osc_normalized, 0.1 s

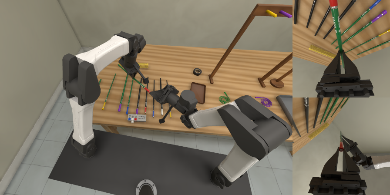R 381 48 955, 57 82 -5, -56 43 71, 13. L 476 176 960, 26 26 -93, -80 60 -6, 8. Camera 22 13 1492, 52 10 -85, 18 -98 0

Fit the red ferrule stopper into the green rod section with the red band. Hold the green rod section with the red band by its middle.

[0.002, 0.004, -0.004, -0.035, -0.054, 0.002, 0.93, 0.001, 0.004, 0.001, 0.005, -0.002, 0.001, 1.00]
